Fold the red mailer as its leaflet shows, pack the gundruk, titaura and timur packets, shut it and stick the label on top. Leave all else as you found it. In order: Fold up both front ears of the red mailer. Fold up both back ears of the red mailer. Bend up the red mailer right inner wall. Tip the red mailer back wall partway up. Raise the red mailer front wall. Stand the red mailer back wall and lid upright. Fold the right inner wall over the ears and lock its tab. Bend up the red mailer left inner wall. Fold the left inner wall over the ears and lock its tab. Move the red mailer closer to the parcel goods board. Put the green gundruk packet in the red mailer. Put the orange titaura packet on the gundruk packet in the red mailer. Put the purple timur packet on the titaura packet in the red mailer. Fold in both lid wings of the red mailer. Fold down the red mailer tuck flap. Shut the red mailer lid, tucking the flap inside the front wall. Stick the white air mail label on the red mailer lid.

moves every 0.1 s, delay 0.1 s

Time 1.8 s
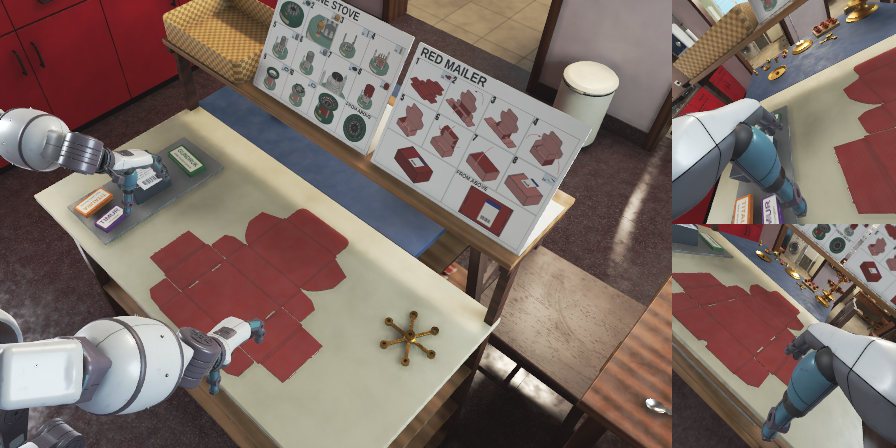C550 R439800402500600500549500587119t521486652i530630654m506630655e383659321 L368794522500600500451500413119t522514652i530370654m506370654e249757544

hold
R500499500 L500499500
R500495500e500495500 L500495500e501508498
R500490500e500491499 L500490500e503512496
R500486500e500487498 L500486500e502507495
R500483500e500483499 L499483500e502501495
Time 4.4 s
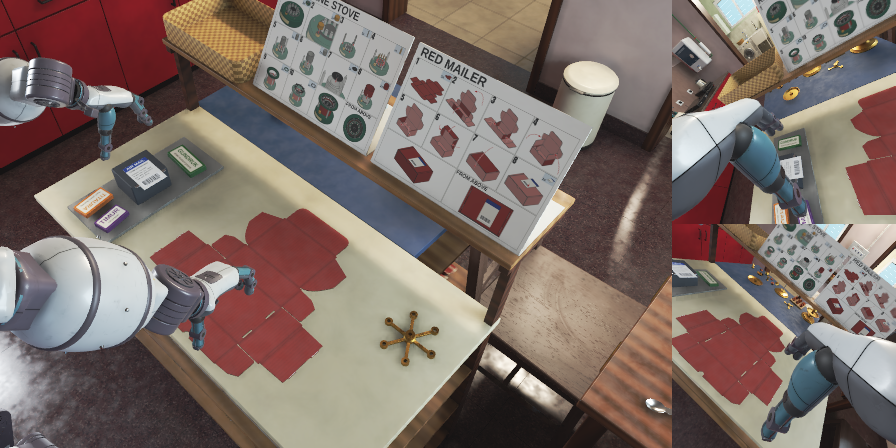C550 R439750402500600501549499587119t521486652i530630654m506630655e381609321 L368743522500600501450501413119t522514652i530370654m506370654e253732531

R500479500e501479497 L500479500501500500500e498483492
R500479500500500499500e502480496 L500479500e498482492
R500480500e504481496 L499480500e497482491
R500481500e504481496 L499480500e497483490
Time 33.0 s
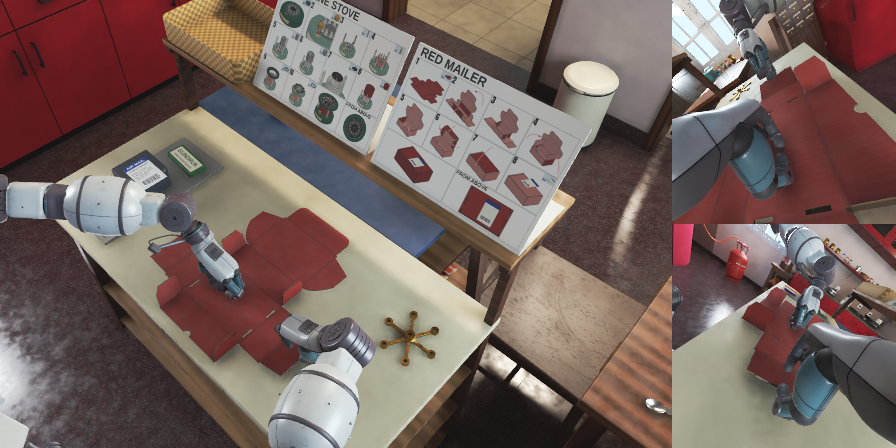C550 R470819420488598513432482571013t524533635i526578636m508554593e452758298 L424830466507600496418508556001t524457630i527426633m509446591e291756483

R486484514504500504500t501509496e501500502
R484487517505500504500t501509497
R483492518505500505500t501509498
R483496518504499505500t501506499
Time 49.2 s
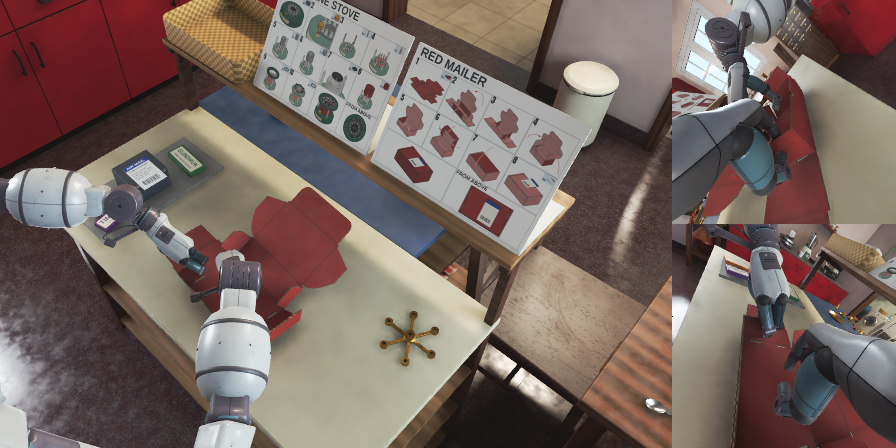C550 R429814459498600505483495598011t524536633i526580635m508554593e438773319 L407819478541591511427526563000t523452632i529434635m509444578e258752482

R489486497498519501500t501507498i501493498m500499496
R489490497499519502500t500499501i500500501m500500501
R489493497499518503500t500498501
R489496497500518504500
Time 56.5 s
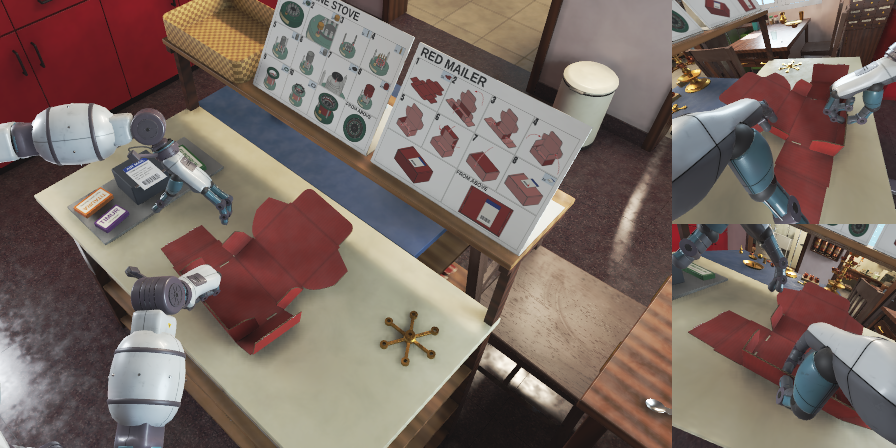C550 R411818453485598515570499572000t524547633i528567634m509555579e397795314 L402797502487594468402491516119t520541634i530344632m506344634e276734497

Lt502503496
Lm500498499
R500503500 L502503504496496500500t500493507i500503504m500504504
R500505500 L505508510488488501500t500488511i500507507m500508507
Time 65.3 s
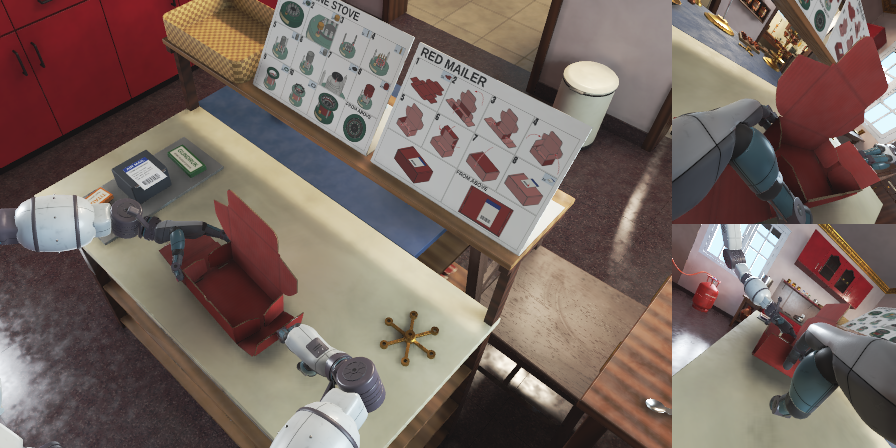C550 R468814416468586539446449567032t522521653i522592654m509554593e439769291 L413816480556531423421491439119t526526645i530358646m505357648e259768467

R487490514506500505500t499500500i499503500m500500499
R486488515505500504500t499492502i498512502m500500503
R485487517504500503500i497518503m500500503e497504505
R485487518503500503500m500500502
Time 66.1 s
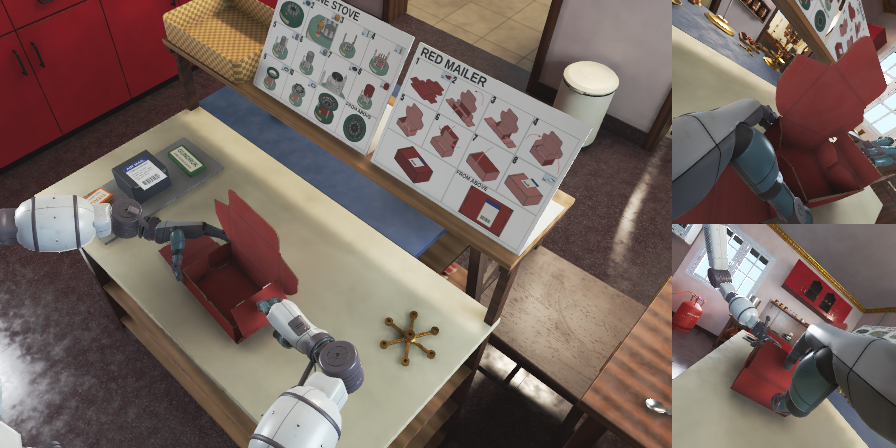C550 R455805431459576550452435559031t521523654i521596655m509554593e434775298 L413816480557531424422491439119t526527644i530358646m505357648e259768467

R488502514502501502500i500500499
R490504512i500499500
R491505510501500500500i500498500
R493506509i500500499 Lt501497501
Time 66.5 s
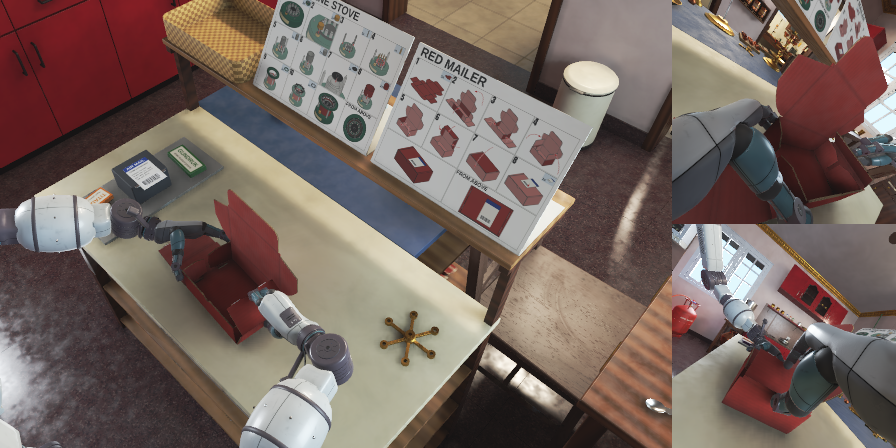C550 R450805436457574552454432558032t521523654i521596655m509554593e431778302 L413816480557531424422492438119t526527644i530358646m505357648e259768467

R494507507t501505499i501496499m500500499
R494507506499500499500t501507499i501494499m500500496
R495507506497500498500 Lt501497501i501504502
R496506506494500496500i500495500m500500496
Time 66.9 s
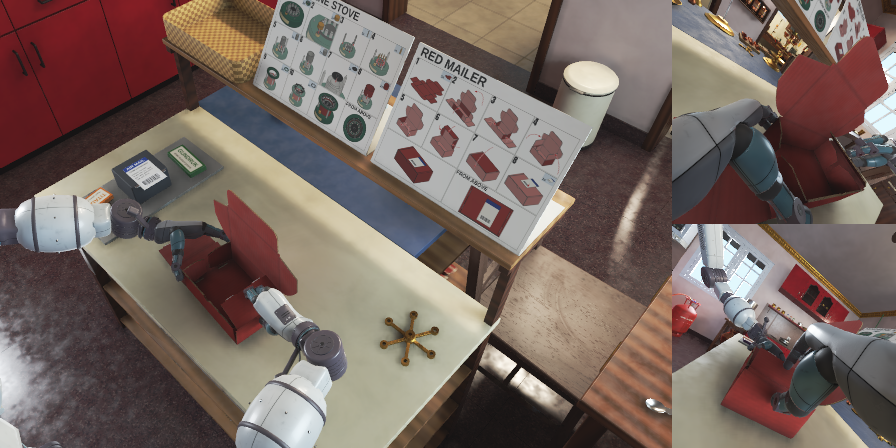C550 R447808439458575552453433558026t522527653i522592654m509554591e430778304 L413816480557531424422492438119t526526644i530358646m505357648e259768467

R496505505491500493500t500503500i500496500m500500496
R497503504490500491500t499503500i500496500m500500496e515488496
R497504503489500491500t500504500m500500496e516487497 Lt502498501
R496506503490500492500t500505500i501496500m500500499e513489500 L500500499i499503502
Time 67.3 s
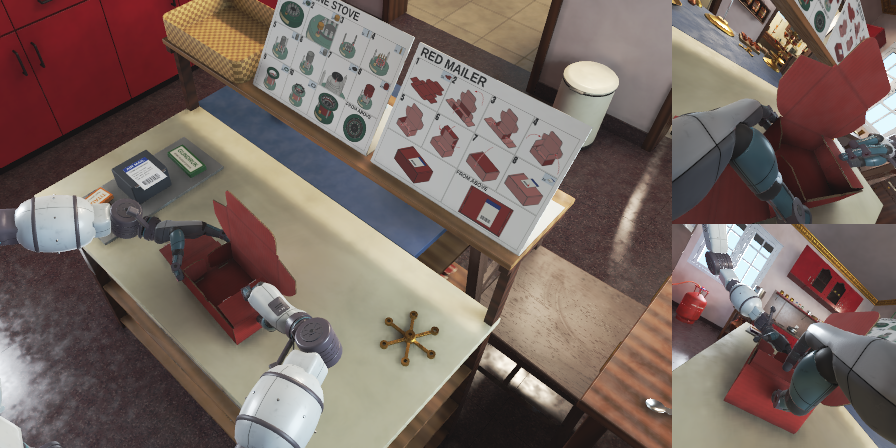C550 R446810441467585541447447566022t522530653i522589654m509554586e436774303 L413816480557531424422492438119t525526645i531358646m505357648e259769467

R496509502491500493500m500500501
R496510501492500494500i500497500m500500503 Li499504502
R496508501494500496500t500505499i500496499 Lt502498501i499504501
R498506501495500497500
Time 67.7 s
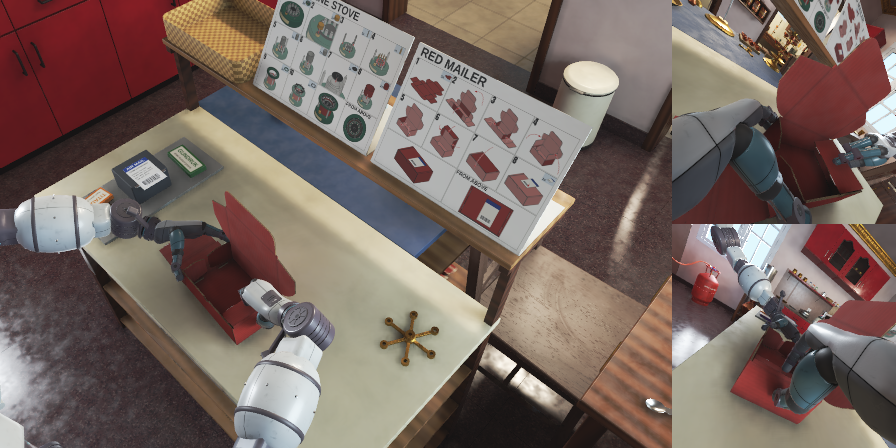C550 R445814441476592530442462572018t521532653i522586654m509554587e440771304 L413816480557531424422492438119t525526645i530358647m505357648e259768466

R498506501496500497500t501505499i500498500m500500501
R499505501496500497500
R499504501496500497500
R499504501497500497500i500498500
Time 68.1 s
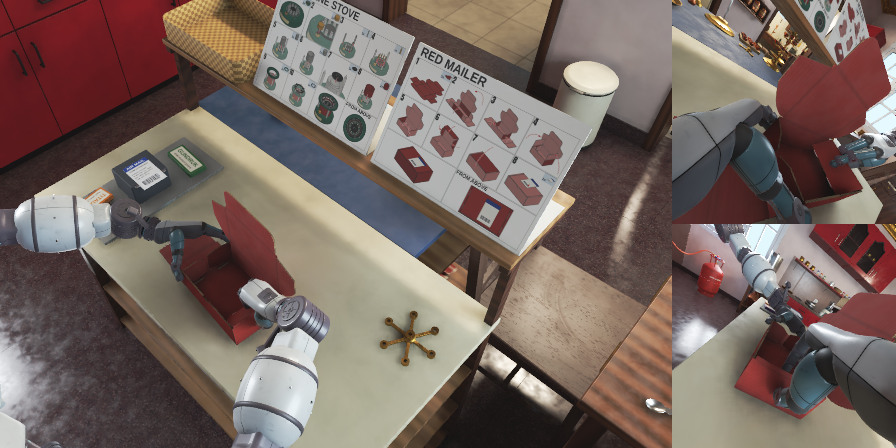C550 R445815441481595523440470574016t521534652i523585654m509554588e442769305 L413816480557531424422492438119t525526645i529359646m505357648e259768467

R499504501497500497500
R499503501496500497500t501506499i500495499 Li500503501
R500502500495500497500t501507499
R500503500495500497500i500495499
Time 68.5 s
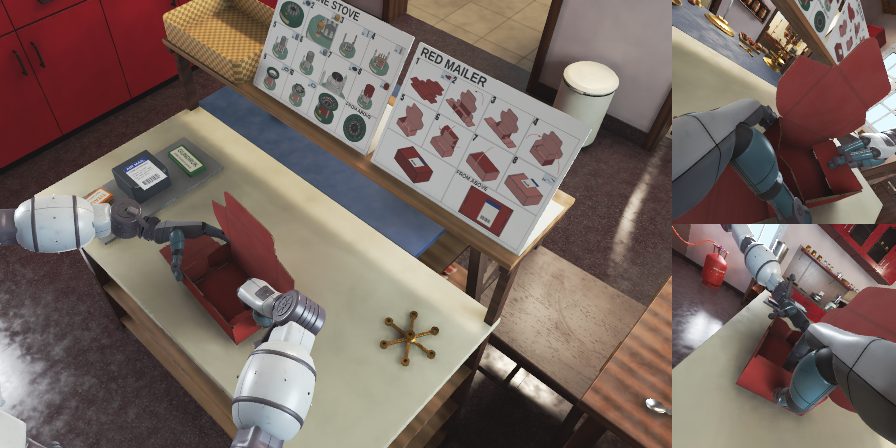C550 R445816441486597518439477576014t522535652i523584654m509554588e443768306 L413816480557531424422492438119t525526645i529359646m505357648e259768467

R499503501496500497500m500500499
R499503501497500498500t501506499i500495499 Li501502501
Rt501507499i500494499
Rt501508499
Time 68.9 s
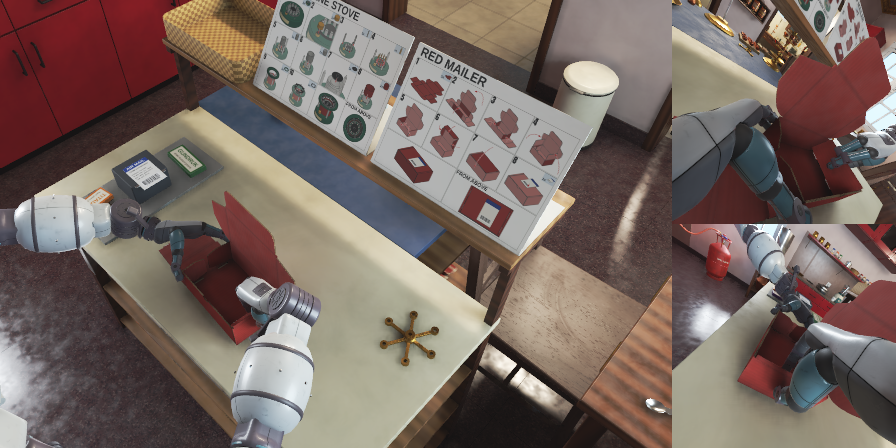C550 R446817440490599513438484577011t522537652i523581654m509554586e445767308 L413816480557531424422492439119t526526645i530359646m505357648e259768467

Rt502510498i501494499
Rt502511498i501493499 Lt501497501
Rt502512497i501492498m500500499 Li499502501
Rt502513497i501492498
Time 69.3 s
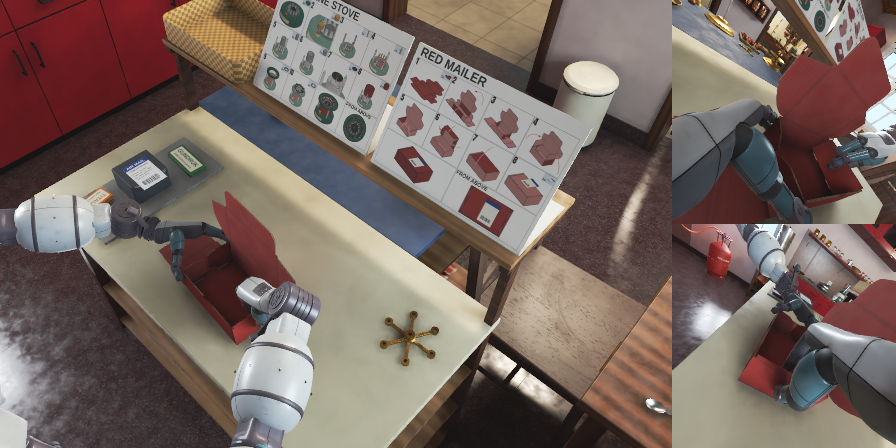C550 R446817440490599513438484577007t522538652i524578654m509554586e445767308 L413816480557531424422492439119t526526645i530358646m505357648e259768467

Rt502514496i501491497 Lt501498501
Rt502515496i501490497m500500499
R499502500500500500500t502515496
R499502500499500499500t502516496i501489497
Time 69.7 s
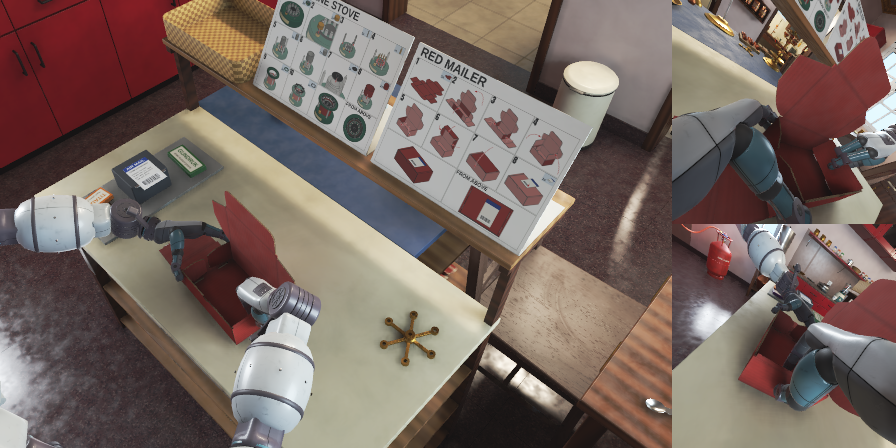C550 R446817440491599512438484577006t522540652i524578653m509554584e445767308 L413816480557531424422492439119t525526645i530358646m505357648e259768467

R499502500498499499500i502488496m500500499
R500502500497499499500t503516495i502486496 Li500503502
R500502499497500499500t502516495m500501498
R500502499498500499500t503518494i503483495
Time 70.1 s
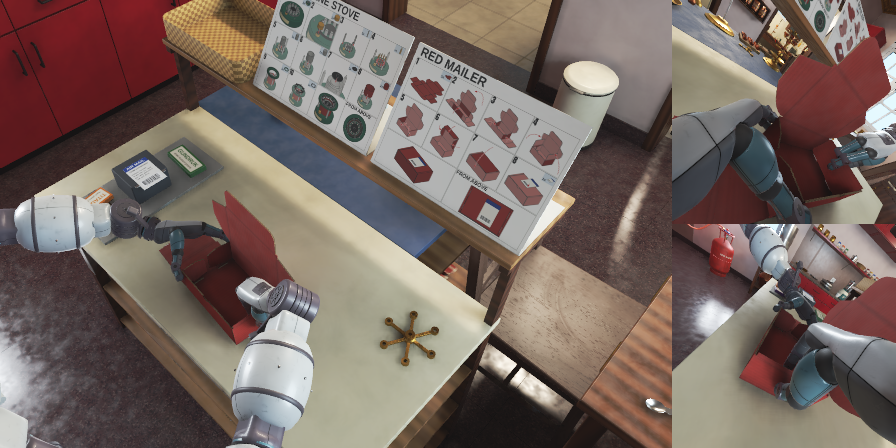C550 R446817440493599509438488577004t523542652i524578654m509554584e446766309 L413816480557531424422492438119t525526645i530358646m505357648e259768467

R500502499499500499500t503518494i503482494
hold
Rt503519493i503480493m500500499 Li500504501
Rt503520493i503479493
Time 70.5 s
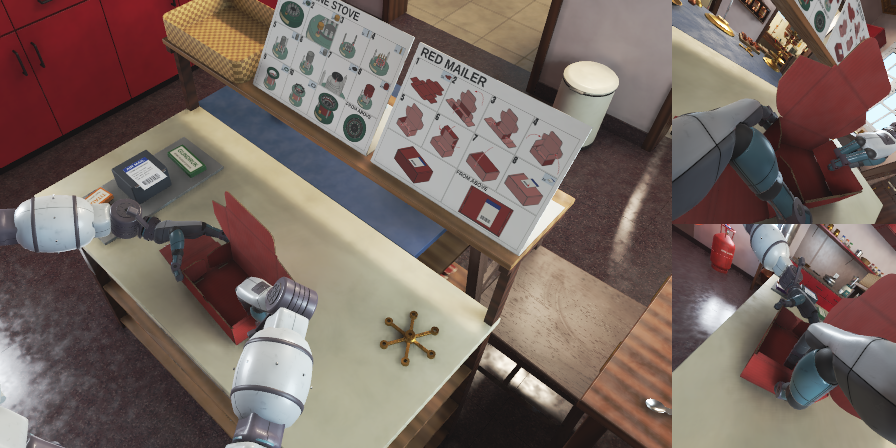C550 R446817439494600508438490578003t523543652i524577654m509555582e446766309 L413816480557531424422492438119t525526645i530358646m505357648e259768467

hold
Rt503522492i504478492m500500499
hold
R500503500t503524491i504476491m500500498 Li501503501
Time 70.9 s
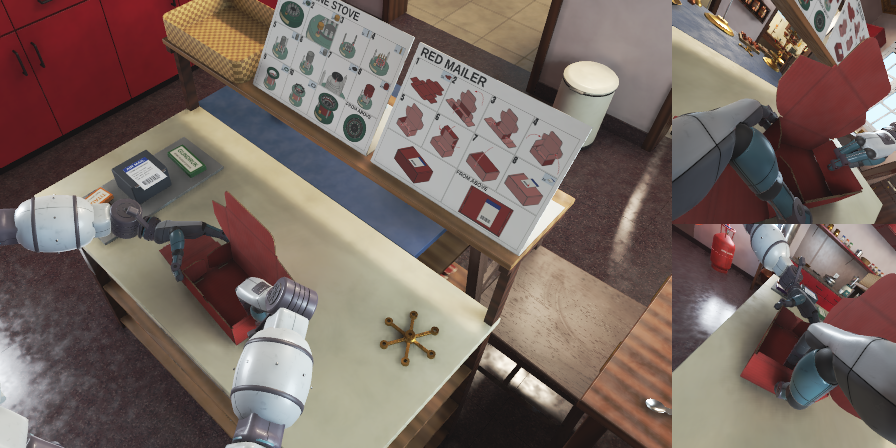C550 R446817439494600507438490578002t523543651i524577654m509555581e446766309 L413816479557531423421492439119t525526645i530359646m505357648e259768467

R499505500
R498506501t503525491i504475490
R498508501
R498509501 Li500502502
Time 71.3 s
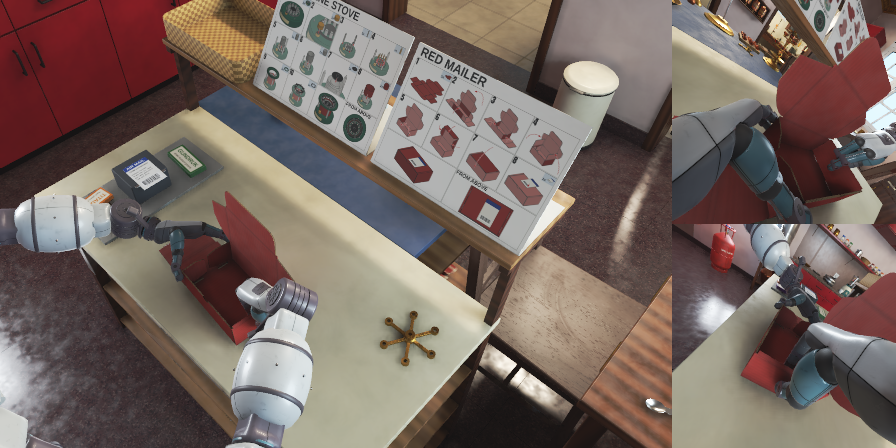C550 R446818439494600508438490578000t523545651i524576653m509555579e446766309 L413816479556531423421492439119t526526645i530359646m505357648e259768467

R498510501499500500500t502524491i505475490m500501499
R498511501
R498512501499500500500 Li500503501
R497513501
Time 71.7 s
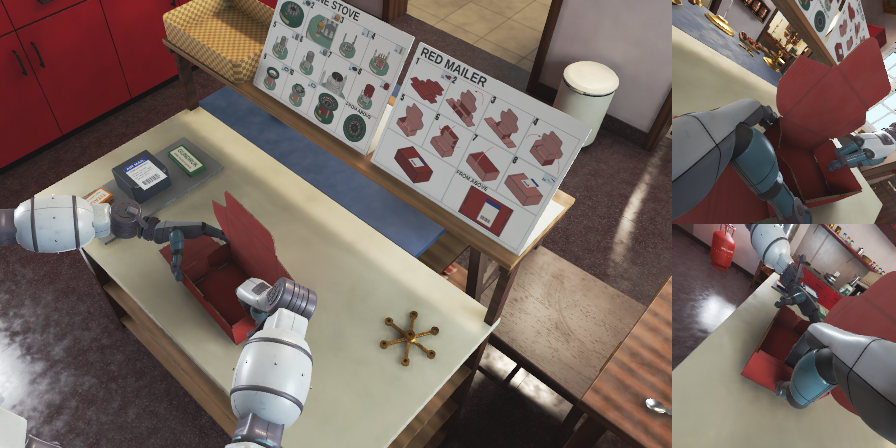C550 R447818439496600507438492578000t524545651i527574653m509557578e446766309 L413816479557531424422492438119t525526645i530358646m505357648e259768467

R497514501499499500500 Li500504501
R497515500498499500500
R497516500
hold
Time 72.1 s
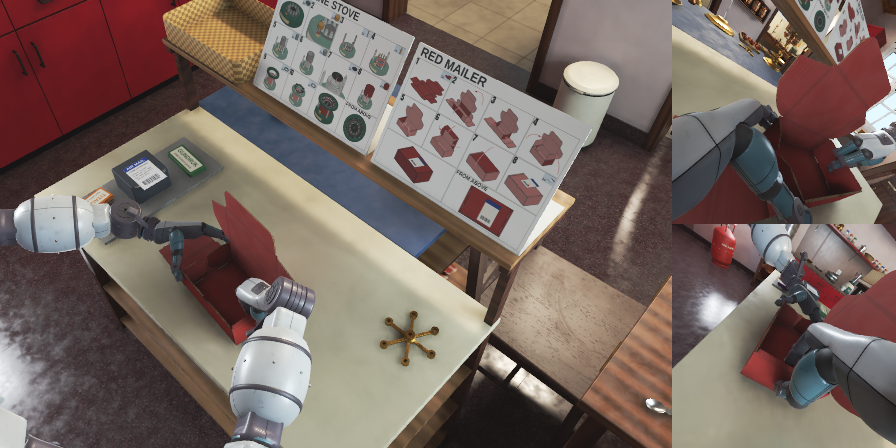C550 R447819439497600506438494578000t524545651i527572653m509557577e446765310 L413816479557531424422492439119t526526645i530358646m505357648e259768467

R497515500499500502500 Li499503502
hold
hold
R497516500499499501500 Lt501498500
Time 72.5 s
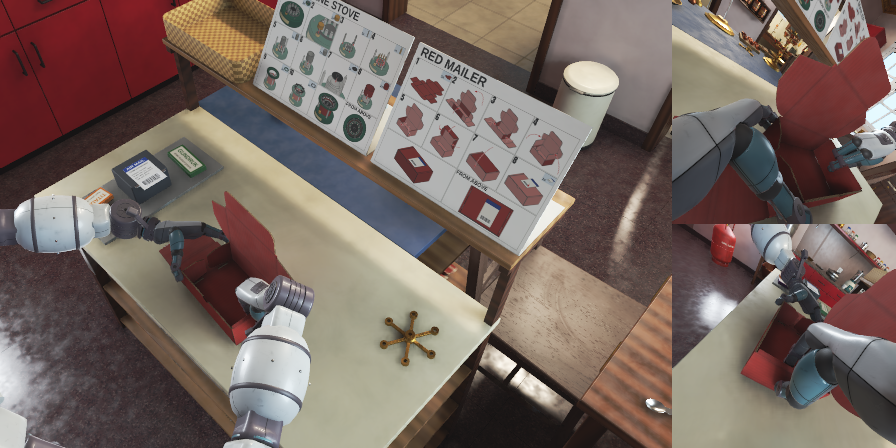C550 R447819440498600505438494578000t523545651i527571652m509557576e446766310 L413816479557531424422492438119t526526645i530357646m505357648e259768467

R497518500498499501500t501519493i500485494
R497519500498500501500t500516495i499489496 Lt502498500i500505501
R497520500498500501500t500513496i499493497
Rt500512497i500496499
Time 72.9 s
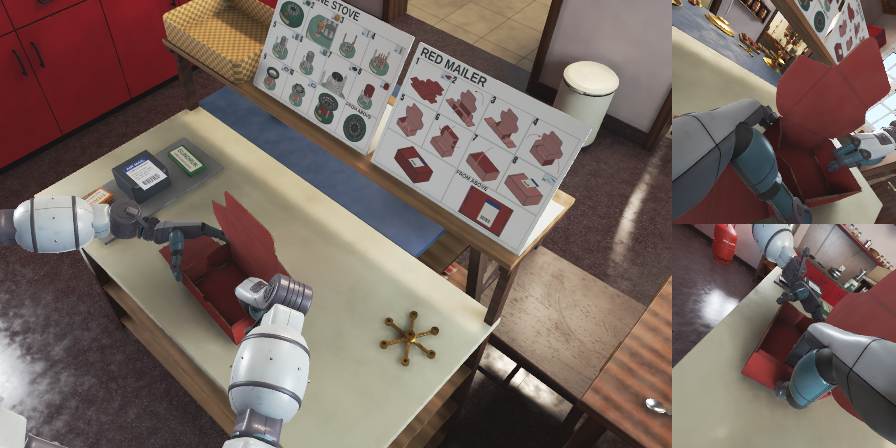C550 R447819440499600504438497578000t523543652i525568651m509557575e447765311 L413816479557531424422492438119t526525644i530358646m505357647e259768466

Rt500511497i500498500 Lt501500501m501501500
R498518499499500502500t500510497i500499500
Ri500501500 Li499504502m500501500
Rt500510497 Lt501499500i499503502
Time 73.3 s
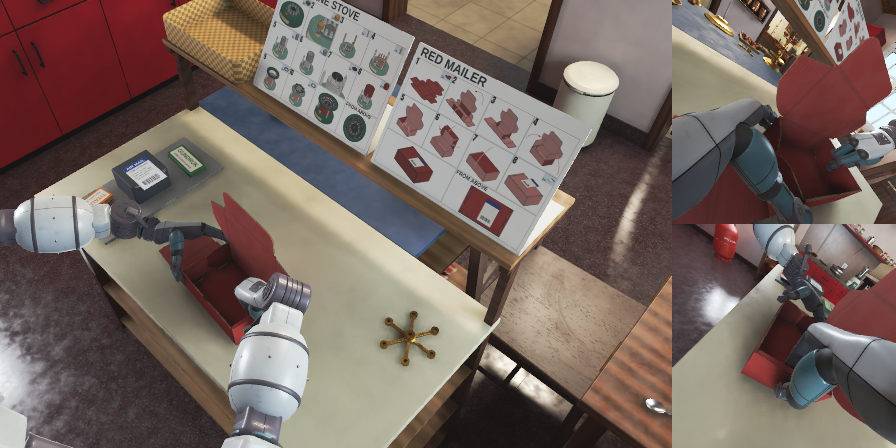C550 R446820440500600502437498578000t522541652i525567652m509557575e447765312 L413816479557531424421492439119t527526645i530359646m506357647e259768467

Lt500499500
Ri500501500
Rt500509498
Li500502501
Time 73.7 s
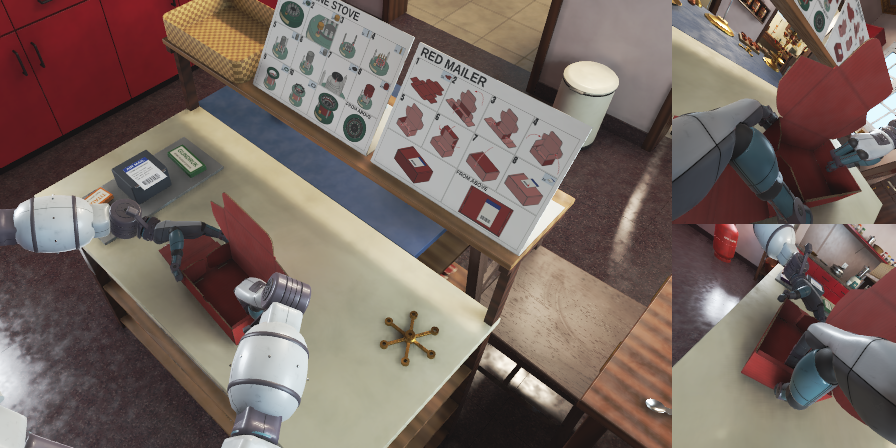C550 R446820440500600502437498578001t522541652i525569651m509557575e447765312 L413816479557531424422492438119t526526645i529359647m506358647e259768467

hold
hold
hold
hold
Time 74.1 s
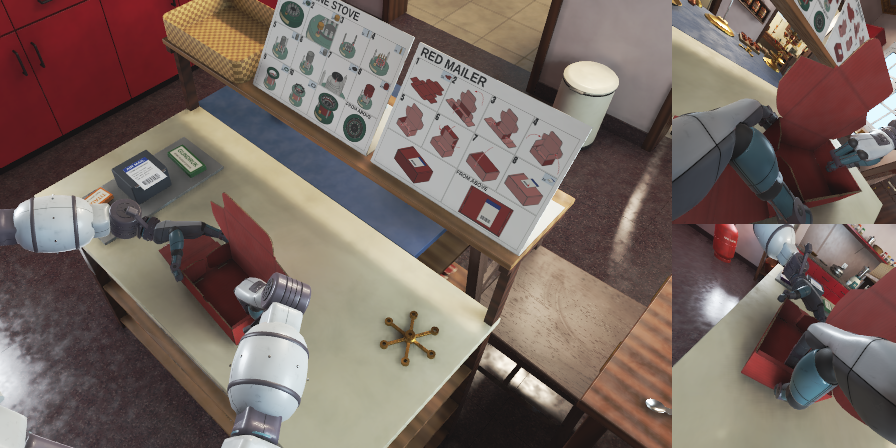C550 R446820440500600503437498578002t522541653i525569652m509557575e446765312 L413816479557531424422492438119t526526645i530359647m506358647e259768467

Lt500500501
Li501502501
Lt499500500
Lt498499500
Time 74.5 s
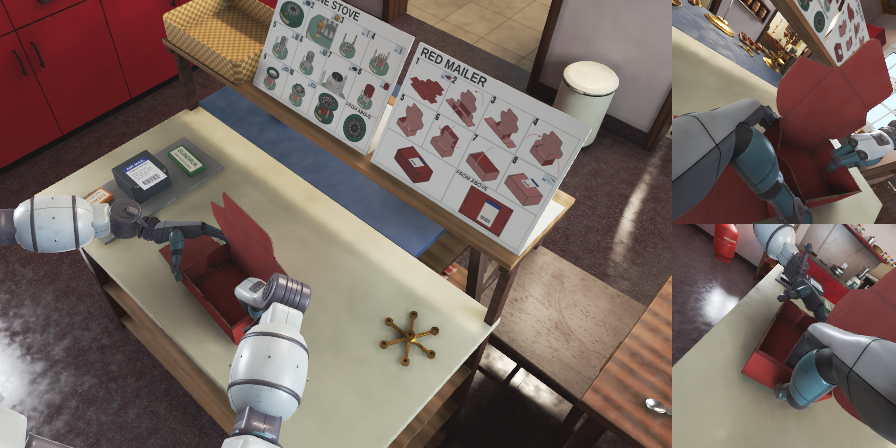C550 R446820440500600503437498578002t522541653i525569652m509557575e446765311 L413816479557531424422492438119t526527645i530359647m506358647e259768467

Lt498498500i500501501
Lt498498500
hold
Lt499499500i500502500
Lt501500500
hold
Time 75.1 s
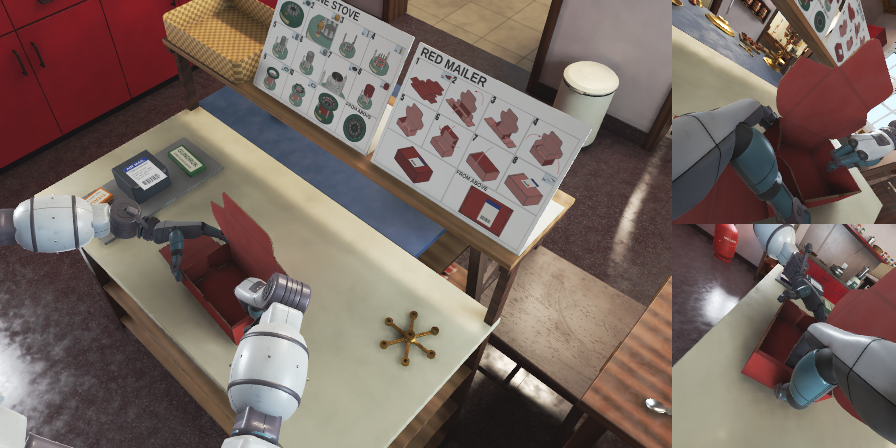C550 R446820440500600503437498578002t522541653i525569652m509557575e446765312 L413816479557531424422491438119t525525645i530359646m506358647e259768467

hold
Lt501500500
hold
Lt499500500i500501501
Li500500501
Lt500501500
hold
Lt501500500
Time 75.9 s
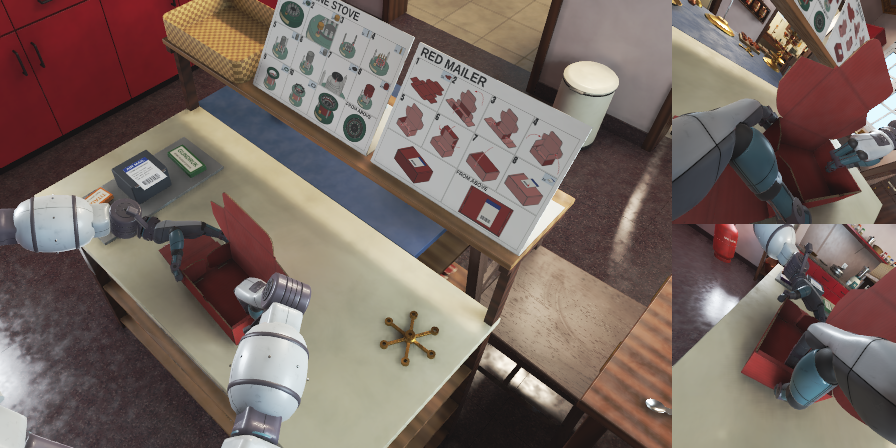C550 R446820440500600503437498578002t522541653i525569652m509557575e446765311 L413816479557531424422492438119t525527644i530358646m506358647e259768467

Lt502500500
Li501502500
hold
hold
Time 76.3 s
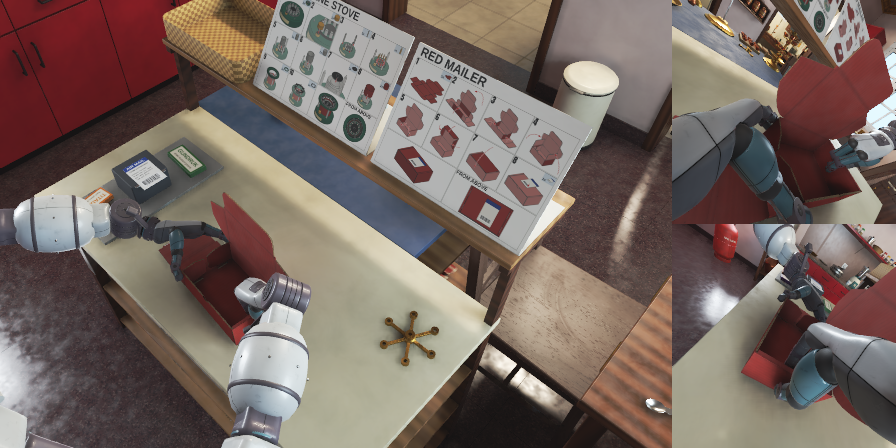C550 R446820440500600503437498578002t522541653i525569652m509557575e446766311 L413816479557531424422492438119t526527644i531359646m506358647e259768467

Li500501500
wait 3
Lt500499501i499500501
hold
hold
Lt498499500
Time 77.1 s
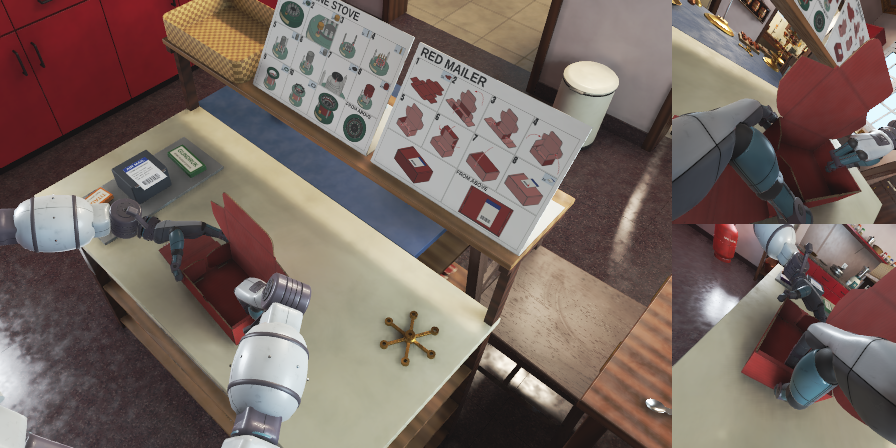C550 R446820440500600503437498578002t522541653i525569652m509557575e446765311 L413816479557531424422492439119t525526645i530358646m506358647e259768467

Lt498498500i500501500
hold
hold
Lt500499500
Lt501500500
hold
Lt501500500
hold
Li500501501
Lt501500500
Lt499500500
Li501502500
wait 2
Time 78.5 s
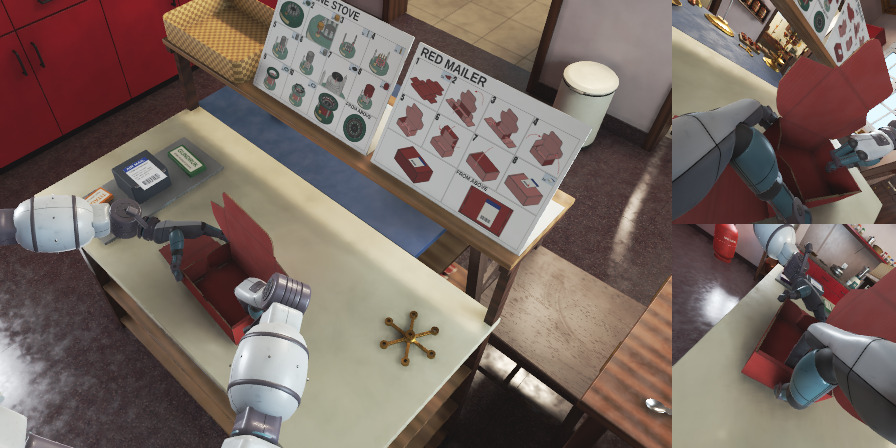C550 R446820440500600503437498578002t522541653i525569652m509557575e446766311 L413816479557531424422492438119t525526644i530359646m506358647e259768467

hold
Lt501500500
Li500501501
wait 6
Li499501500
Rt500508498i499501501
R499512498499500502500t500506498i499503501
R499507498498500501500t499497501i498509503m500499507 Li500501501
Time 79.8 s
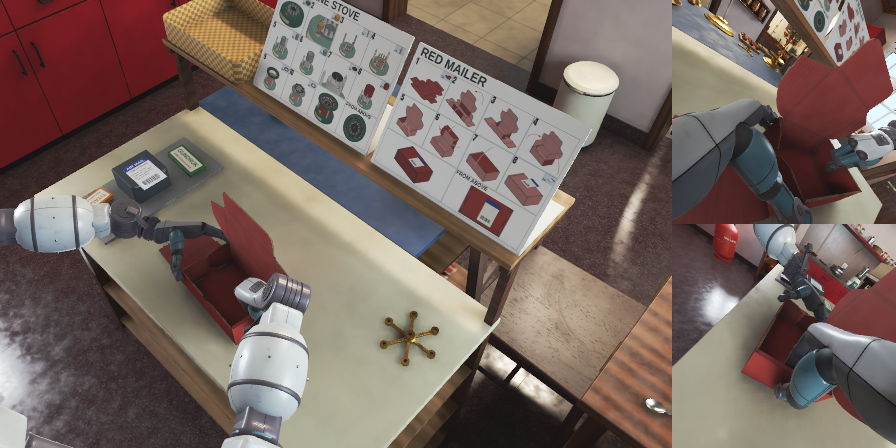C550 R446820440500600502437498578002t522541652i525570652m509557575e446765312 L413816479557531424422492439119t526526644i530359646m506358647e259768467

R499502498498500501500i499507503m499498517
R499498498498500500500t499498501i499506502m499498521
R500495498i500499500m499499515
R500496498t500501500i501494500m500501507
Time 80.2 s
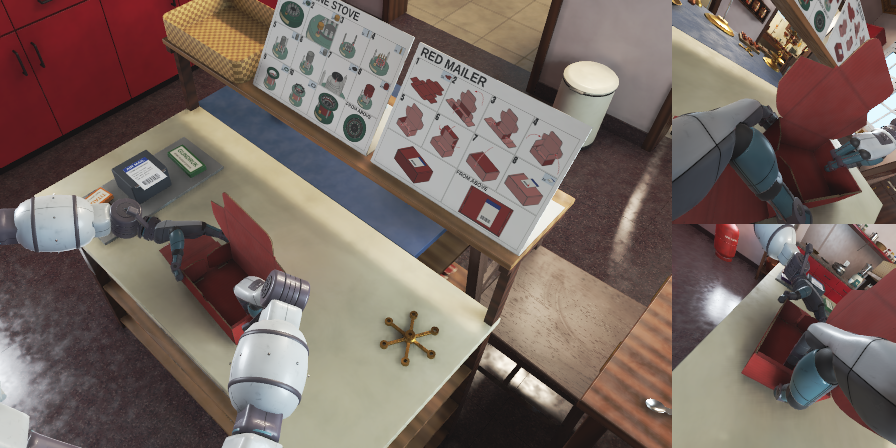C550 R446818439501600500438501578007t521538653i523578655m508553589e448764311 L413816480557531424422492439119t526526644i530358646m506358647e259768467

R500495499t501507499i501494499m500501501 Li500501500
R500493499t502516496i502487496m500500497
R500494499t503525491i504479491m500499496
Rt503525491i504478491m500500496
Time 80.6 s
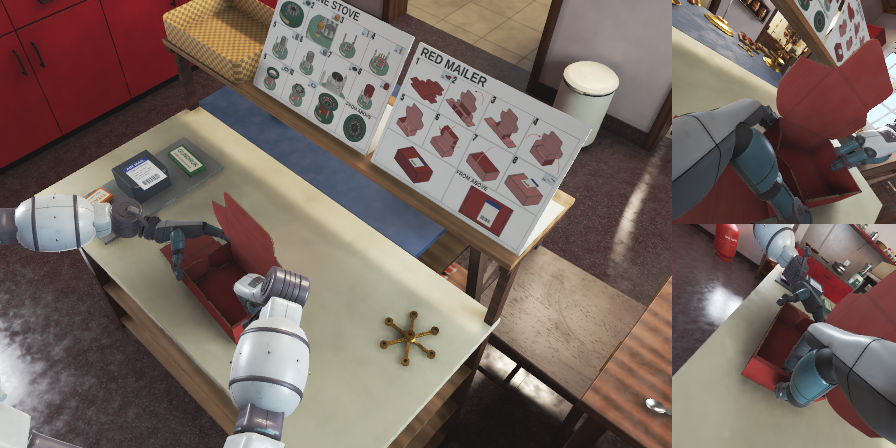C550 R447815439501600500437501578000t522545652i525570654m508554591e449763311 L414816480556531424421492439119t526526644i530359646m506358647e259768467

Rm500500496
Rt502523491i503478490m500500496
Rm500500496
Rm500500496 Lt504504499i501497498m500497497
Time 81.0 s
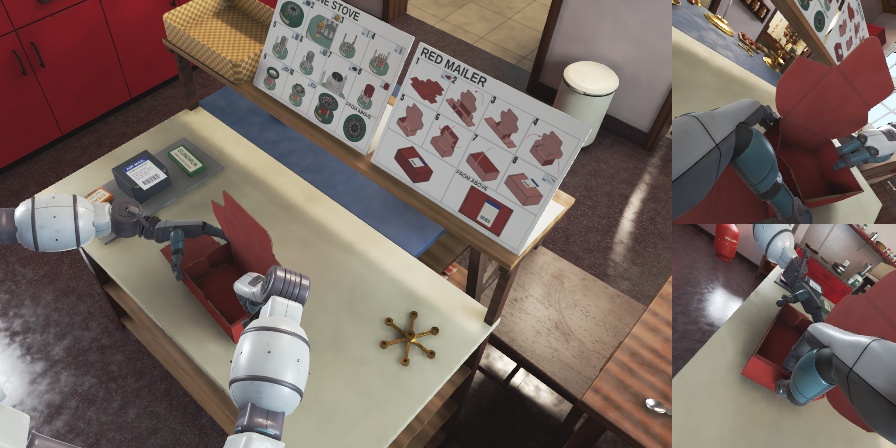C550 R447814439501600500438500578000t523546652i527570654m508554586e449763311 L413816480556531423421492439119t526526644i529359646m506358647e259768467

R499505499 L499502498t499509497i501492495m500494495
R499506499m501500496 Lt501513493i501489491m500490492
L499502498500499500500t495509492i500491493
R500502500 L495500502t494503496m500495496
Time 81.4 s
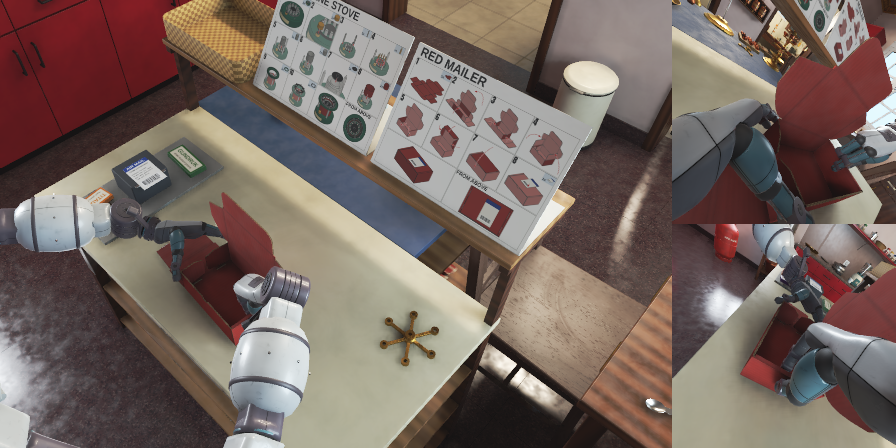C550 R446816439500600500438500578000t523546652i528570654m509554581e448764311 L413816479557531424422492439119t527537640i531350640m506350641e259768467

Rm500502498 L485498514t495499499i499499499
L477497526
L474496531t500499500
L474495530
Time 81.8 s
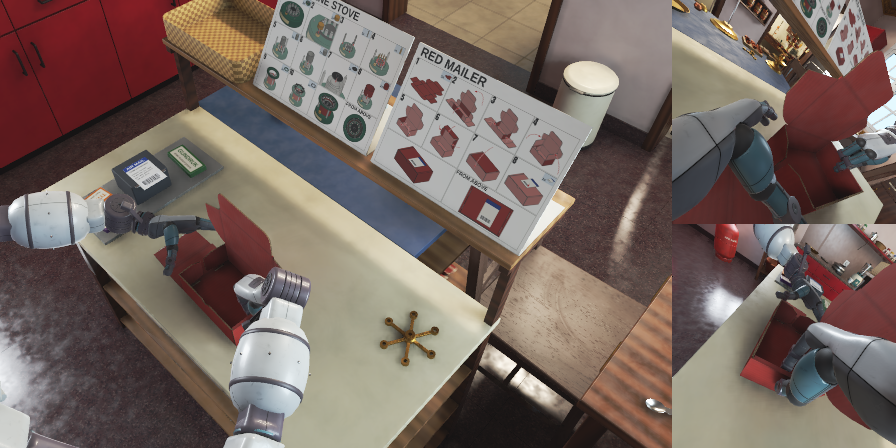C550 R447816439500600500438500578000t523546652i528570654m509556579e448764311 L406815487557531424422492438119t521538637i530348638m506347639e254766467

L474495531e488490506
L477496527
L488498515
L496501504
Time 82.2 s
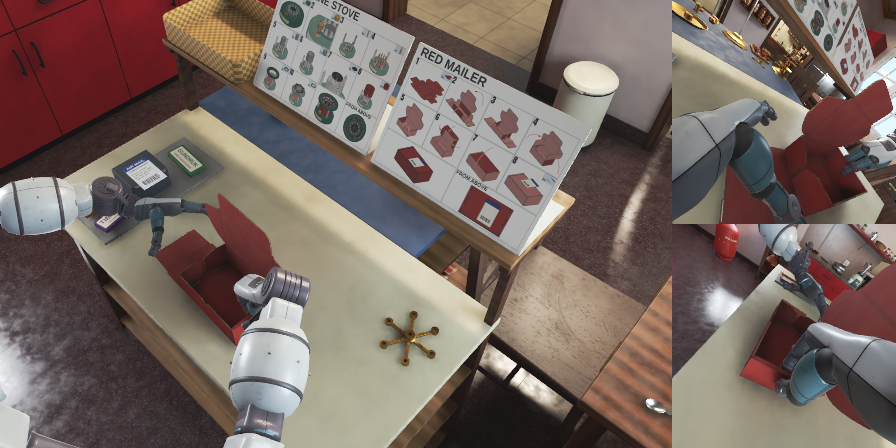C550 R447816439500600500438500578000t523546652i528570654m509556579e448764311 L396812499557531424422492438119t521538637i530348638m506347639e250763469

hold
hold
hold
Rt503523491
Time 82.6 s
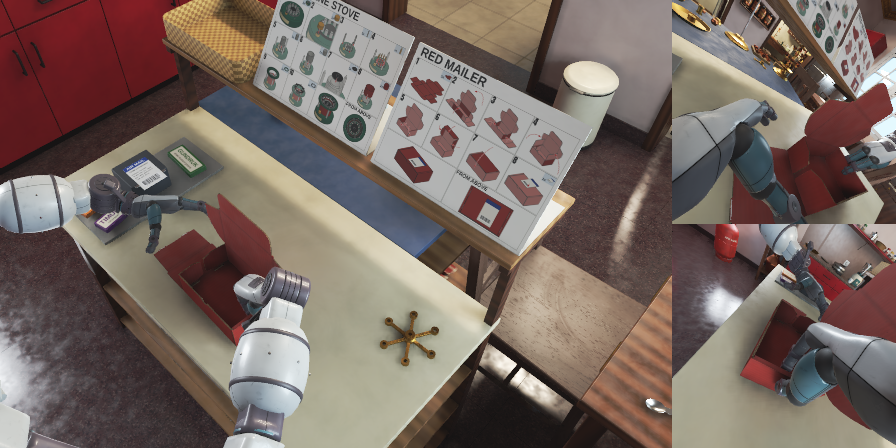C550 R447816439500600500438500578000t523547652i528570654m509556579e448764311 L396812499557531424422492438119t521538637i530348638m506347639e250763469

L500500499
hold
L499500499
hold
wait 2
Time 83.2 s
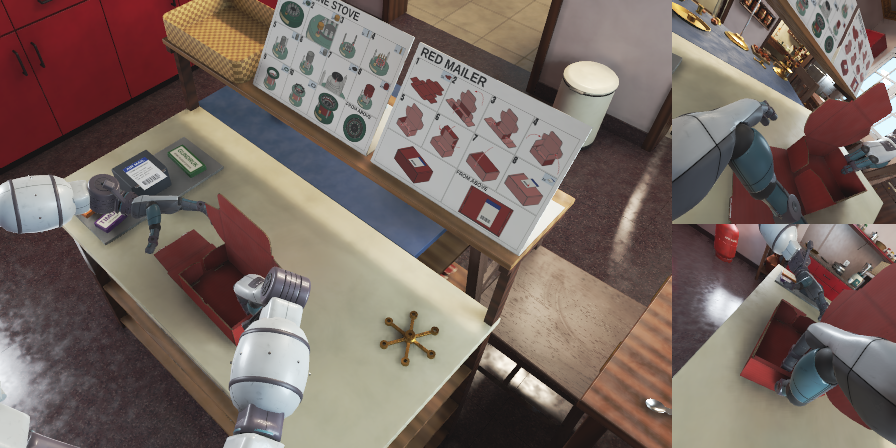C550 R447816439500600500438500578000t523547652i528570654m509556579e448764311 L395812498557531424422492438119t521538637i530348638m506347639e249763469

Lt500499501i499501502m500503501
Lt501494506i497507507m500526505
Lt501486510i494515511m501574491
Lt500480512i494520512m502587467
Lt501482509i495518509m503566451
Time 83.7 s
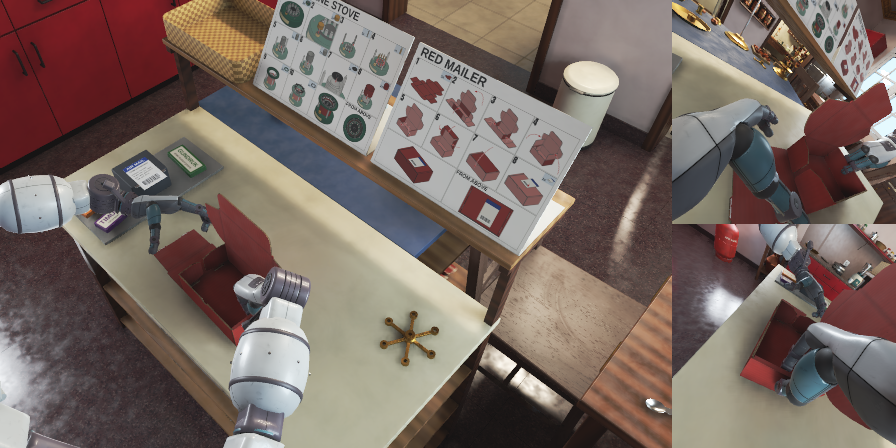C550 R447816439500600500438500578000t523547652i528570654m509556579e448764311 L395812498557531424422492438104t522522648i523364650m507430621e250763469

Lt503489506i498510505
Li499504502m501508483
Lt499499501m500502495
Lt497494501
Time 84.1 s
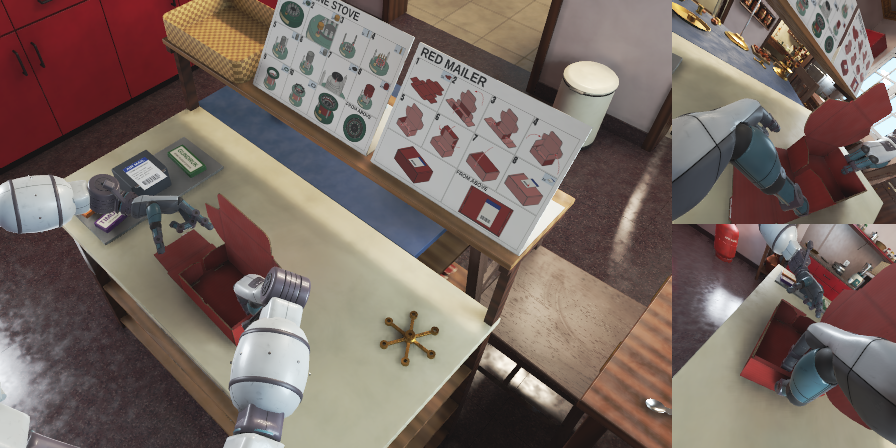C550 R447816439500600500438500578000t523547652i528570654m509556579e448764311 L395812498557531424422492438086t523514652i522370653m508446594e250763469

Rt504523491 L499499501503503501500t497491501i500504501
L498498502507508501500t499488502i500507502
L497496504510510502500t500488501i500509502
L497497504510511502500i500510501
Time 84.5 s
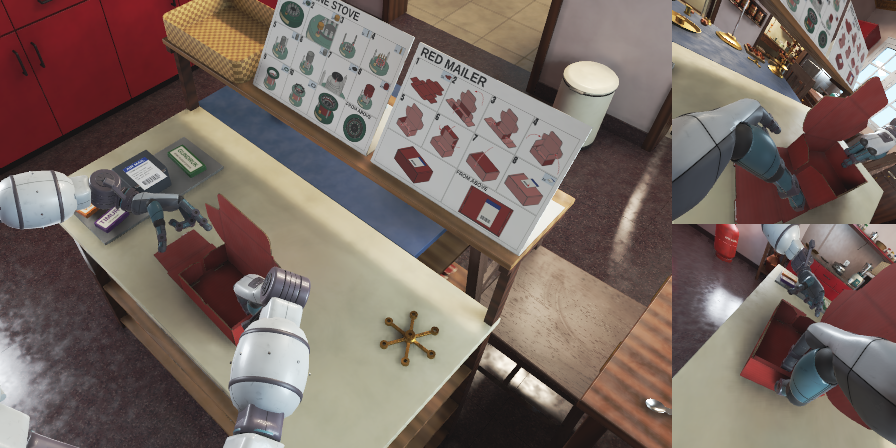C550 R447816439500600500438500578000t524546652i528570654m509556579e448764311 L394812499549539422417496445071t522503653i522377655m508446593e251760472

L496496503510511502500i500511500
L496497503510511502500i500510499
L496496503510511502500t500500498i500509500
L496497502510511502500t500496499i500509497
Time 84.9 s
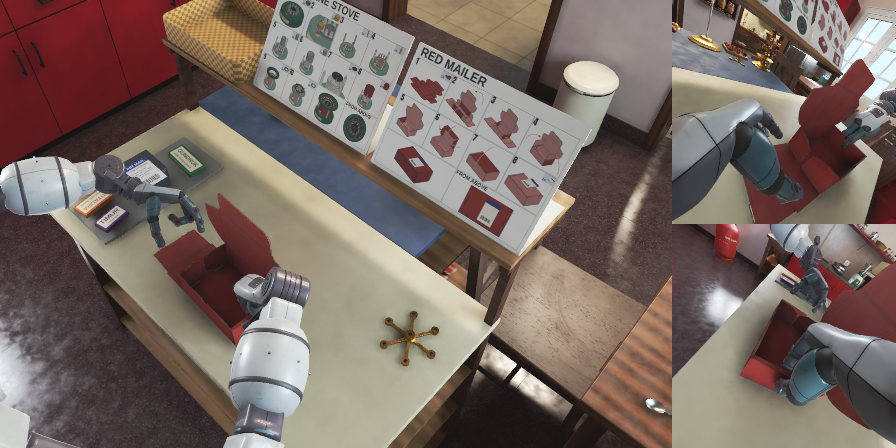C550 R446816439500600500438500578000t524546652i528570654m509556579e448764311 L392811500535552422409500459059t522497654i522391655m508446593e254756477

L497496503510511502500t499492499i500510491
L497496503510511502500t500491499i502510486
L497497502510511502500t500490493i502509484e507488512
L497497502510511501500t502489485i502509489
